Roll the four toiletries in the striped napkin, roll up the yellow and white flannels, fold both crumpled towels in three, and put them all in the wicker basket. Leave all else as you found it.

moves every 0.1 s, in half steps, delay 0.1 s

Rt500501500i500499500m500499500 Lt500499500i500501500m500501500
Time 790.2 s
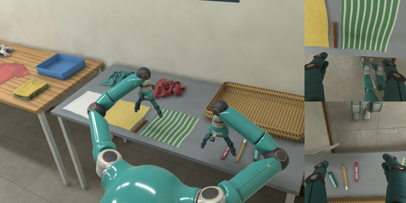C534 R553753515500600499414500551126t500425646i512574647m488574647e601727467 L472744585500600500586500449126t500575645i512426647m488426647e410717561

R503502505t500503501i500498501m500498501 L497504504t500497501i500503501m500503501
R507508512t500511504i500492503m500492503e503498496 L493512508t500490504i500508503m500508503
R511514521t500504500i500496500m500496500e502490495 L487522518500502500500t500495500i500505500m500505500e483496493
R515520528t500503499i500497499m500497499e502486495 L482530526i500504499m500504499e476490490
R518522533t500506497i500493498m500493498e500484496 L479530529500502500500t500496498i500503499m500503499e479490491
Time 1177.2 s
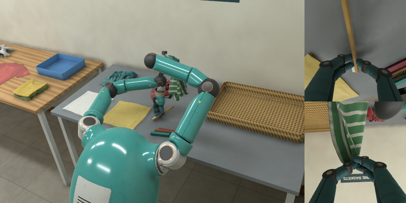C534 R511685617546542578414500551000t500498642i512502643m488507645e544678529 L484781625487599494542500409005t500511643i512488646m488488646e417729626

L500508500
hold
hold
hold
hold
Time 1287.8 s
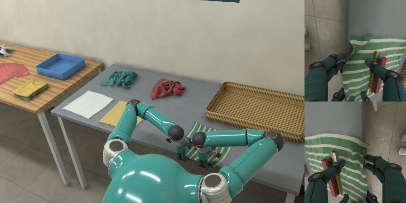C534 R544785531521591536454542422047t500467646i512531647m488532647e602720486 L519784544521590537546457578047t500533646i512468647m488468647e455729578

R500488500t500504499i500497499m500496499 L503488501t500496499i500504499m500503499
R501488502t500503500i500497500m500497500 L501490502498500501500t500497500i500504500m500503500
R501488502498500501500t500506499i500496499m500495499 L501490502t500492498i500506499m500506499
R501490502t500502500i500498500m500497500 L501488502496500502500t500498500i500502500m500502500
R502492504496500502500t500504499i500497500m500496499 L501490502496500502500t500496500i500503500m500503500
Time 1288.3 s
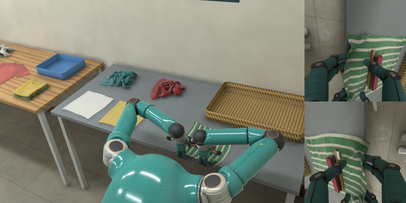C534 R544781531520591536454541421038t500472645i512528646m488527646e603719485 L519781545520591536546459579036t500527644i512474646m488473646e455727578

R502494504495500503500t500511497i500492498m500491498 L501494502496500502500t500490498i500508499m500508499
R502496504t500503501i500496501m500497501 L502496504496500502500t500500501i500501500m500500501
R501496502496500502500t500502500i500498500m500498500 L502498504496500502500t500492498i500507499m500507499
R501498502t500509498i500492499m500492499 Lt500503502i500499501m500500501
Rt500499501i500500501m500501501 Lt500495499i500504499m500505499
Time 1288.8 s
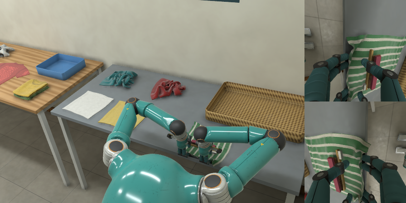C534 R544780532519593533453538420026t500479644i512522646m488521646e603718484 L519780545519592533547462580025t500521644i512479646m488478646e454727578

Rt500497501i500501501m500502501 Lt500504502i500498501m500499501
Lt500503501
hold
hold
R500502500493498504500t500502500i500498500m500498500 L501502502491500505500t500498500i500502500m500502500
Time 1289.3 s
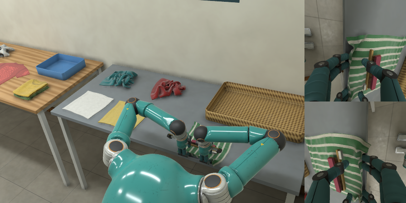C534 R544780532519593533453538420030t500476645i512523647m488523647e603718484 L519780545519592533547462580030t500524646i512477647m488478647e454727578

R500506500486498508500t500503499i500497499m500497499 L501504502484500509500t500495499i500503499m500504499
R500506500484500509500t500511497i500491498m500491498 L501506502482500510500t500496500i500503500m500504500
R500506500484500509500t500504500i500495500m500495500 L500508500484500509500t500494498i500504499m500505499
R500504500486500508500 L500506500486500508500t500487495i500510497m500510497
R500504500489500506500t500500502i500497501m500497501 L500504500489500506500t500496500i500504500m500505500
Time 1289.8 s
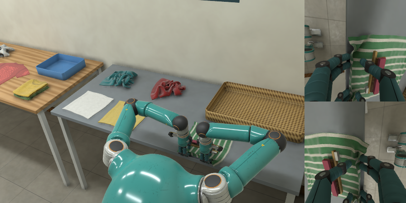C534 R544782531512597520451523416017t500482644i512517646m488517646e604719484 L519781545511597520549477584016t500516644i512483646m488484646e453728578

R497504499491500505500t500502501i500496500m500496500 L499502498491500505500t500499502i500503501m500503501
R497502499493500504500t500504501i500495500m500495500 L498502496493500504500t500501503i500501502m500501502
R499502498t500504500i500495500m500496500 Lt500498501i500503501m500503501
Rt500505500i500495500m500495500 L499502498498500501500t500495500i500504500m500505500
R498502496t500505500i500495500m500495500 L498502496t500495500i500505500m500506500
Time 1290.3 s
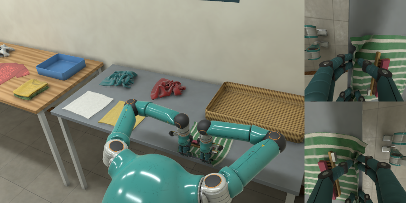C534 R544783531509598515451518415007t500487645i512511647m488511647e604720484 L519782545509599515550483585007t500512645i512487647m488489647e452729578

Rt500505500i500495500m500495500 Lt500495500i500505500m500506500
R499500498t500505500i500495500m500495500 Lt500495500i500505500m500506500
Rt500505500i500495500m500495500 Lt500495500i500505500m500506500
Rt500505500i500495500m500495500 Lt500495500i500505500m500506500
Rt500505500i500495500m500495500 Lt500495500i500505500m500505499
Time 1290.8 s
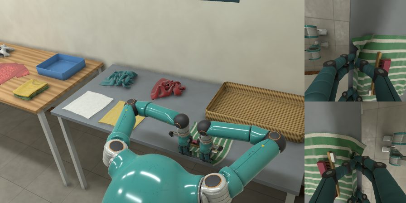C534 R544783530509598515451518415000t500493646i512505647m488505647e604720484 L519782544509599514550483585000t500507646i512493647m488495648e452729578

Rt500505499i500497499m500497499 Lt500494499i500506499
Rt500513494i500489495m500490495 Lt500491496i500507497m500509496
Rt500522488i500482491m500482491 Lt500481490i500515493m500517492
Rt500527483i500477488m500478488 Lt500473483i500522488m500523487
Lt500473483i500522488m500523487
hold
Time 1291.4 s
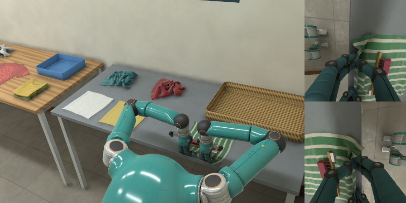C534 R544783530509598515451518415000t500496645i512502647m488503647e604720484 L519782544509599514550483585000t500504645i512495647m488497647e452729578

hold
hold
Ri500481489
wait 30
R500496500 L498496501
R500488500e501490497 L498490501
R503480501499500503500e499486494 L501482502
R504478503e502482492 L502476504e500484500
R505478504 L500476504e497480499
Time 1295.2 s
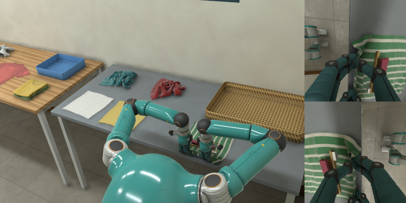C534 R544780530508599515451517415000t500496645i512502647m488503647e604718483 L519780544509599514550483585000t500504645i512495647m488497647e452727578

R505474509 L504472507
R506478511495502503500 L505478509496500502500
R508478511491502505500 L507478512493500504500
R510480515489500506500 L509480516489500506500
R510480518489500506500 L509482516489500506500
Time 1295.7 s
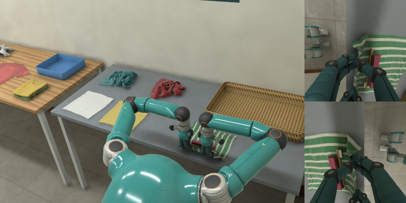C534 R545774533506599511450512414000t500496645i512502647m488503647e603715483 L520773547507599511550487586000t500504645i512495647m488497647e452724578

R510482518489500506500 L508484519489500506500
R511484517489500506500 L509484520490500507500
R513488520488500507500 L511486521489500508500
R514490522486500508500 L514490522486500508500
R514492522484500509500 L513492525484500509500
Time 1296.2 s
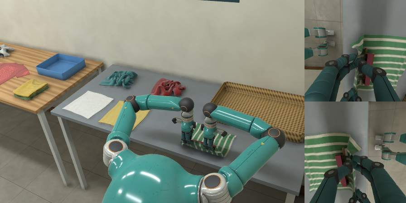C534 R548770538500600500449500414000t500496645i512502647m488503647e602715485 L523769552500600500551500586000t500504645i512495647m488497647e454723577

R512492523484500509500 L511494524484500509500
R513494525485500510500 L512494523484500509500e518490495
R515496524485500510500 L512496523485500510500e517480493
R515500524486500508500 L513498525487500509500e521490493
R513502525488500507500 L513500525486500508500e519498494
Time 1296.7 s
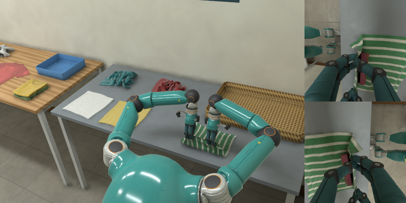C534 R551768544490598485450482415000t500496645i512502647m488503647e598718491 L526767557491599486550517585000t500504645i512495647m488497647e459722576

R515506524486500508500 L513506525486500508500e524506494
R514506522486500508500 L512506523488500507500e526500493
R511506517489500506500 L510508518489500506500e517494493
R507504512493500504500 L505504513493498504500e513490495
hold
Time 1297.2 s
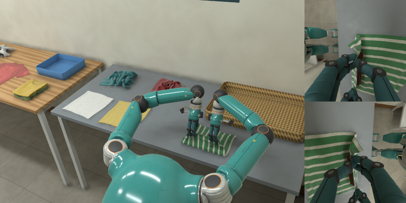C534 R555769549484595474452470418000t500496645i512501646m488503647e594720496 L530768563485595474548530582000t500504645i512495647m488497647e464721574

R503502501 L501502502498500501500
hold
hold
hold
hold
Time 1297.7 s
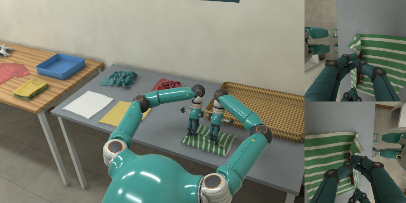C534 R555769549484595473452469418000t500496645i512501646m488503647e594721496 L530769563484595473548531582000t500504645i512495647m488497647e465721574

hold
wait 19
R502502504496500502500 L502502504498500501500
R504504507495500503500 L504504507495500503500e507498496
R506508511491500505500 L506508511492500507500e516492491
R508510514489500506500 L508510514492500507500e522496490
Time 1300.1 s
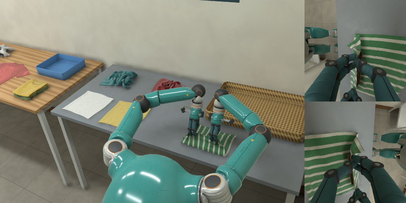C534 R555770550483594471453466419000t500496645i512501646m488503647e592722498 L530769564483594470547534581000t500504645i512495647m488497647e467721573

R508512514488500507500e477504521 L509510513489500506500e528500489
R506514515488500507500e476502522 L508512514488500507500e529506487
R506512515489500506500e475502521 L509512513488500507500e528506485
R507516512489500506500e475508521 L507516512489500506500e530512488
R506516511488500507500e473512521 L506516511489500506500e529514487
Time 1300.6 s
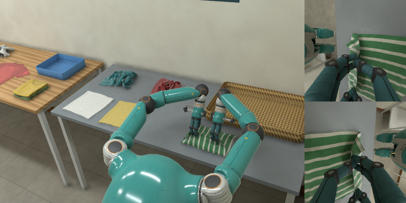C534 R557773554477589461455454423000t500496645i512501646m488503647e586723504 L533772567477589461545545577000t500504645i512495647m488497647e474722570

R505518509488500507500 L504518507488500507500
R504518507489500506500 L504518507489500506500
R503518505489500506500t500524485 L503518505492500507500
R502514504493500504500 L502514504494500506500
R501512502495500503500 L501512502495500503500
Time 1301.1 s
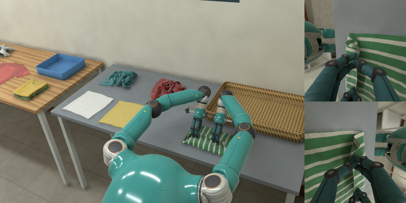C534 R558778556472583452458444429000t500496645i512501646m488503647e579728509 L533777569472584453542555572000t500504645i512495647m488497647e482727566

L500506500
hold
L500498500500500500500
hold
L500500500
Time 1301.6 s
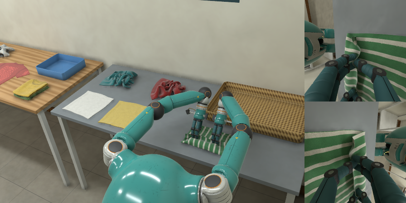C534 R558779556471582450459442430000t500496645i512501646m488503647e578729510 L533778569471582451541557571000t500504645i512495647m488497647e483728566

hold
hold
hold
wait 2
R500502500502500499500t500523486i500482490m500480490 L501502502502500499500t500476485i500520489m500521488
R501502502505500497500t500516491i500489494m500487493 L502502504504500498500t500484491i500514493m500514493
